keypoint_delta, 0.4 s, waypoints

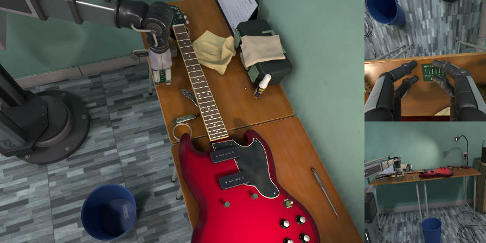R -22 736 535, 3 100 -1, -21 2 98, 30, tips 18 -23 147, 18 23 146, -18 23 147, -18 -23 147. Camera 1479, 6 89 44, 100 -7 0

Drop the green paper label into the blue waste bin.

R514499520498502499489500506t500500500i500501500m500501500r500500500
